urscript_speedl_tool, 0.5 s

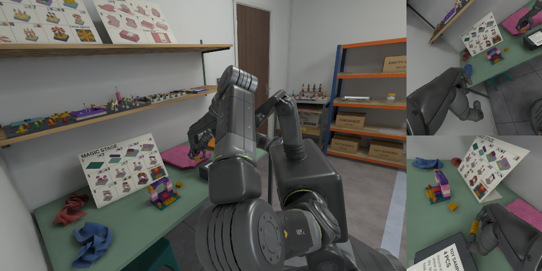R -88 546 1072, -3 92 -39, -100 0 8, 16, tips 17 25 107, 17 67 108, 6 45 62, -10 43 56, -22 42 51. L -9 245 516, 0 100 0, 84 0 -54, 28, tips 16 -17 106, 16 -77 107, 6 -44 74, -10 -40 66, -21 -39 60. Base. Camera 648, -3 34 94, 100 9 0

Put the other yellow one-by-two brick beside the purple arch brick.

speedl(in_tool([0.001, 0.000, 0.000, 0.00, 0.00, 0.00]), a=5) # right
rq_move(253) # right
set_thumb([0.000, 0.000, 0.000]) # right
set_index([0.000, 0.000, 0.000]) # right
set_middle([0.000, 0.000, 0.000]) # right
set_ring([0.000, 0.000, 0.000]) # right
set_little([0.000, 0.000, 0.000]) # right
speedl(in_tool([-0.001, 0.000, 0.000, 0.00, 0.00, 0.00]), a=5) # left
rq_move(181) # left
set_thumb([0.000, 0.000, 0.000]) # left
set_index([0.000, 0.000, 0.000]) # left
set_middle([0.000, 0.000, 0.000]) # left
set_ring([0.000, 0.000, 0.000]) # left
set_little([0.000, 0.000, 0.000]) # left
set_base([-0.009, 0.044, 0.056])
